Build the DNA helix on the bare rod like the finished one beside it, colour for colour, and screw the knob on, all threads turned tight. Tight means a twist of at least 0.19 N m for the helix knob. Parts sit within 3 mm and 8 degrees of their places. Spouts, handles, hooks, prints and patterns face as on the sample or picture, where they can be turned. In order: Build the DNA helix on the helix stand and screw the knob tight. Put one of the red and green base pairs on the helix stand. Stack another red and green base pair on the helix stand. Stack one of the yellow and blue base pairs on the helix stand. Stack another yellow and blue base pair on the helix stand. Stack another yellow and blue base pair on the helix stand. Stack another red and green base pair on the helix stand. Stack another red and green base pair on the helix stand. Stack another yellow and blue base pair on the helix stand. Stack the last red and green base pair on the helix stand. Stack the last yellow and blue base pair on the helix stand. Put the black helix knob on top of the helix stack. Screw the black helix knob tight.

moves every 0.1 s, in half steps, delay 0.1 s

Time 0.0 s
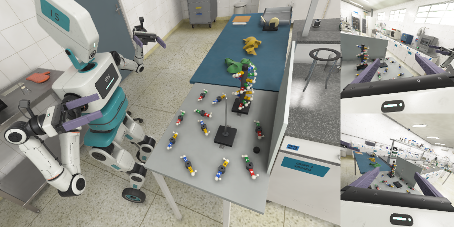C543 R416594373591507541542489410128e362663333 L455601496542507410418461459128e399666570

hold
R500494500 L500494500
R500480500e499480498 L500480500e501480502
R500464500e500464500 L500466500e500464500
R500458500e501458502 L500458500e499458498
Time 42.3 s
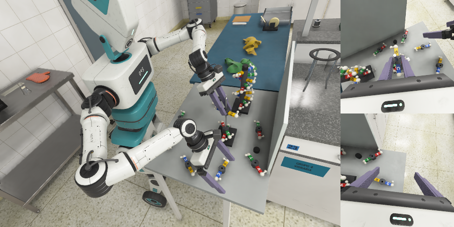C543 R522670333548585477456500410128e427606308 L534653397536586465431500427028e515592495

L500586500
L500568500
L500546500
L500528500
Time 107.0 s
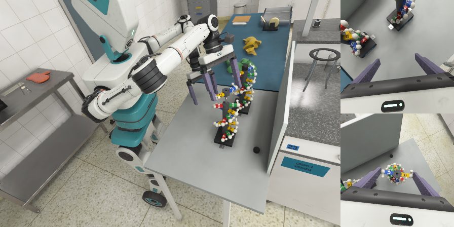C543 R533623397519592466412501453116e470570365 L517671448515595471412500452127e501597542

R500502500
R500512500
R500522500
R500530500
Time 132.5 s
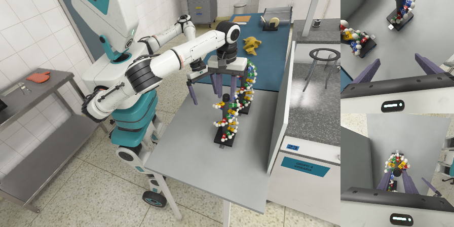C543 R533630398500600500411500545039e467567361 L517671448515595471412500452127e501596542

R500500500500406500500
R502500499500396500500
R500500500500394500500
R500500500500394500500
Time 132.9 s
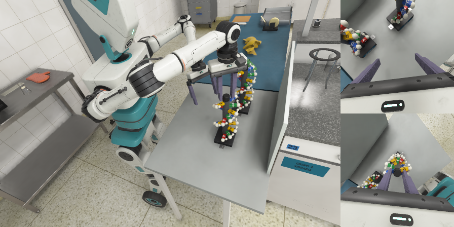C543 R533629398500600500401500486039e469569360 L517671448515595471412500452127e501596542

R500500500500394500500
R500500500500394500500
R500500500500394500500
R500500500500394500500
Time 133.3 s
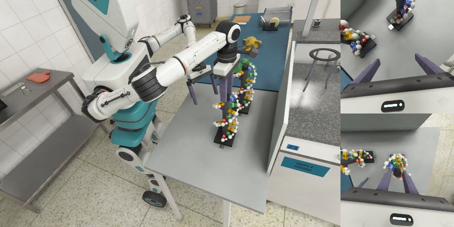C543 R533629398500600500442500419039e470573359 L517671448515595471412500452127e501596542

R500500500502394499500
R500500500502394499500
R500500500500394500500
R500502500500394500500e503504500
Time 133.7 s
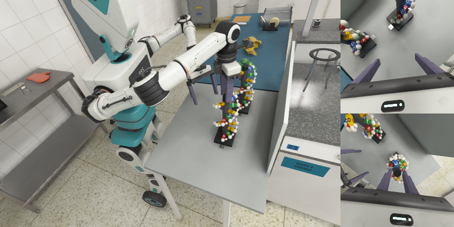C543 R533629398500600500528500404039e471575357 L517671448515595471412500452127e501596542

R501500502500394500500
R500498500499394498500
R500500500500394500500
R500502500500394500500
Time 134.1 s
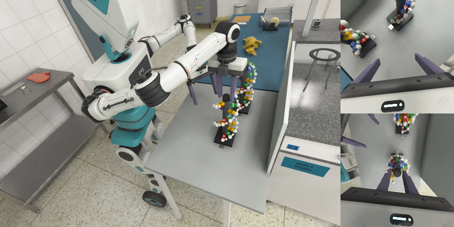C543 R533629398500600500589500454039e471577357 L517671448515595471412500452127e501596542

R500502500500392500500
R500500500500392500500
R500500500500394500500
R498500501500394500500
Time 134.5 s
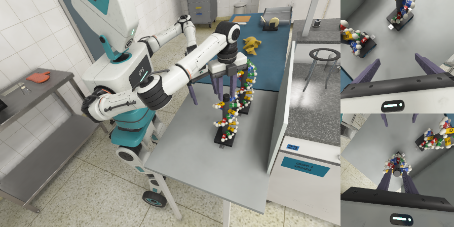C543 R533629398500600500595500533039e472579357 L517671448515595471412500452127e501596542

R500500500500396500500
R500500500500408500500
R500500500500426500500
R500500500499456498500
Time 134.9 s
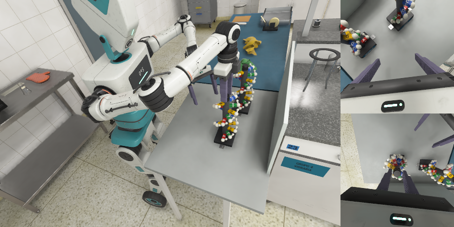C543 R533629398500600501549500587039e473581357 L517671448515595471412500452127e501596542

hold
R500500500500498500500
R500500500498500501484
hold
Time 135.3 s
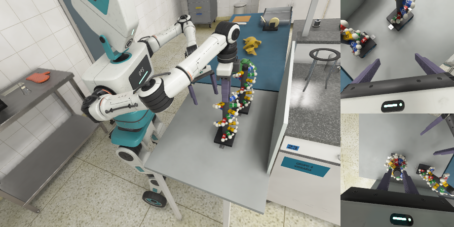C543 R533629398500600500537500593039e473581356 L517671448515595471412500452127e501596542

R500500500500500500500
hold
R500500500500502500500
R500500500500522500500
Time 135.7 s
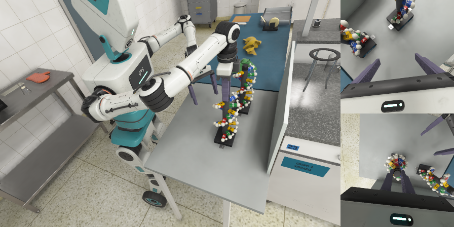C543 R533629398500600499537500593026e473581357 L517671448515595471412500452127e501596542

R500500500502548499494
R500500500502576499500
R500500500500596500500e496488501
R501500502500604500500
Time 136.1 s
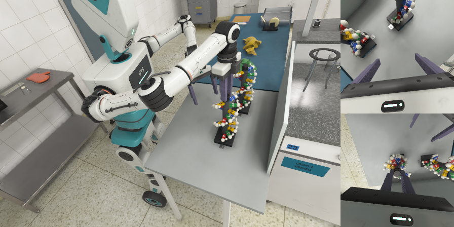C543 R533630398500600500573500568026e473581357 L517671448515595471412500452127e501596542

R501500502502606499500
R500500500502606499500
R500500500502606499500
R500500500500606500500
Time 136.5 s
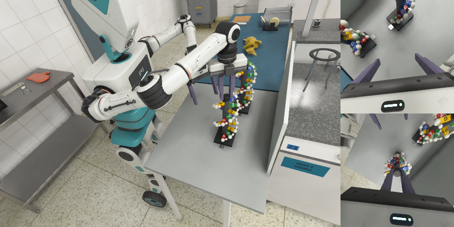C543 R533630398500600500600500495026e472579357 L517671448515595471412500452127e501596542

R501500502500606500500
R501500502500606500500
R500500500500606500500e493484500
R500500500500606500500
